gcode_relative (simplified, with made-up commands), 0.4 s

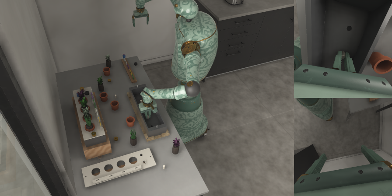R 398 -386 223, 0 0 -100, 95 30 0, 110. L 342 483 43, -1 1 -100, 94 33 -1, 11. Base. Camera 353 1646 1438, 0 -69 -72, -100 0 0

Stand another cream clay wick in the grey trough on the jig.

T2 G91 G1 X0.0 Y0.0 Z-0.9 A-0.4 B0.0 C0.0 S25.6
